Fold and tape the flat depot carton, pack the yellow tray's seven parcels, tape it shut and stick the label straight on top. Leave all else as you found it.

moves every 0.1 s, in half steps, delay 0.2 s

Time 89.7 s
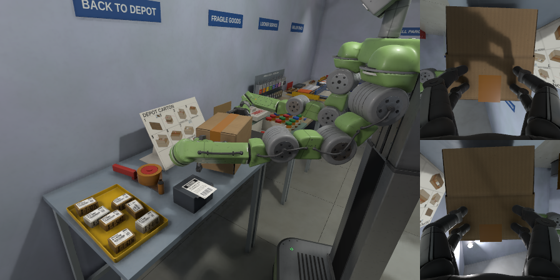C524 R537605543462525411591496459080t518452647i518548647m482548646r482452646e617581546 L506606473540524588409504541080t519548647i518452647m482452646r482547646e558578419

R496482493458504453500 L507482512495492438500e515556505
R497488495461502432500e494502501 L511490510478494425500e512528504
R495494496461500416500e496506500 L508494509466496413500r500502500e503504505
R493498497461498405500 L506500510461498405500e500504504
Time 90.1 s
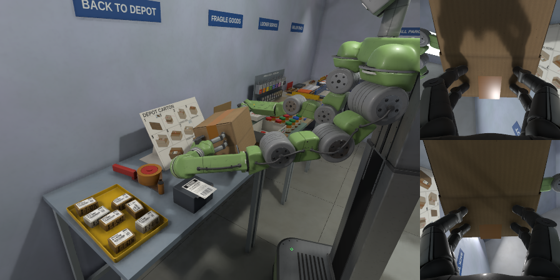C524 R536601543461501408584461464080t518452647i518548647m482548647r482452647e615581549 L506601475540501592415539536080t519548647i518452646m482452646r482547647e557583418

R492500498458498399500e489494505 L502504511458498399500e500508504
R492504498458498397500e494500501 L502506511457498398500e499506505
R495506499457498395500e492508502 L505508511456500396500e499500505
R495506499457498395500 L506508510457500395500i500499501e499502505
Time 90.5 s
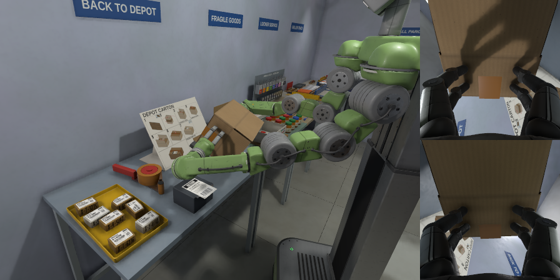C524 R534602544461500408536408485079t518452647i518548647m482547647r482451646e613580551 L506602476538499592464592515080t519548647i518453646m482452647r482548647e557583419

R495508499457498395500e489500505 L506510510457498395500e501506506
R495512499458496397500m500502500r500501500 L506512510457498395500e499506505
R495512499459496398500 L505512511459500398500i500499500e497506507
R492512498461498402500e489502505 L505514511461500405500m500499500e494502506
